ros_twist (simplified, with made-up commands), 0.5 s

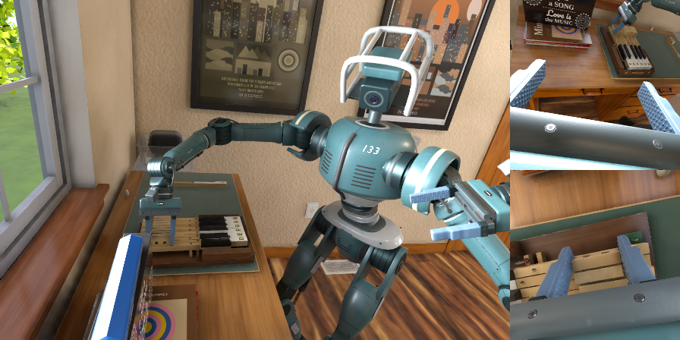R 602 -242 80, 20 37 -91, 88 -47 0, 52. L 299 291 357, 59 -70 -41, -74 -67 9, 110. Base. Camera 919 441 631, -64 -67 -39, -75 65 11

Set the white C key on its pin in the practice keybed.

right_twist: {linear: {x: 0.000, y: -0.001, z: 0.020}, angular: {x: 0.00, y: 0.00, z: 0.00}}
right_gripper: {position: 0.063}
left_twist: {linear: {x: 0.000, y: 0.000, z: 0.000}, angular: {x: 0.00, y: 0.00, z: 0.00}}
left_gripper: {position: 0.110}
cmd_vel: {linear: {x: 0.000, y: 0.000}, angular: {z: 0.000}}
